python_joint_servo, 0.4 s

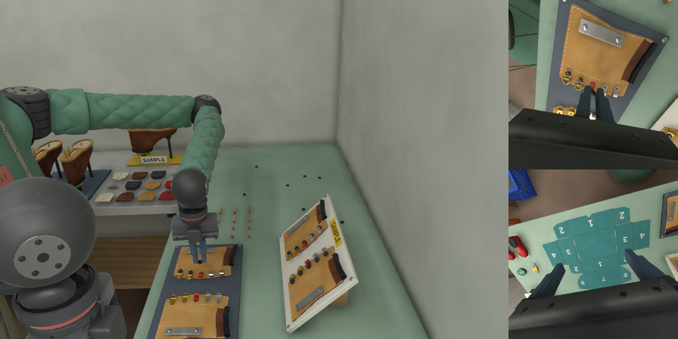R joints 6 105 1 122 106 -87 31, 548 -541 323, 0 0 -100, 0 100 0, 110. L joints 78 35 -93 126 75 -88 6, 555 22 65, 0 0 -100, 100 9 0, 10. Torso joints 636. Base. Camera 734 -809 707, -3 90 -43, 100 1 -4
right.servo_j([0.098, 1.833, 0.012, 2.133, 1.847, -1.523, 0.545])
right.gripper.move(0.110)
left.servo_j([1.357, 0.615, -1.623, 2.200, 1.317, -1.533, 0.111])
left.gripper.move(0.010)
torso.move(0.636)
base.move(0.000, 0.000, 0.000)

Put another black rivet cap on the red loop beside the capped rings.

right.servo_j([0.100, 1.832, 0.011, 2.132, 1.847, -1.524, 0.544])
left.servo_j([1.349, 0.616, -1.628, 2.197, 1.305, -1.527, 0.110])
left.gripper.move(0.000)
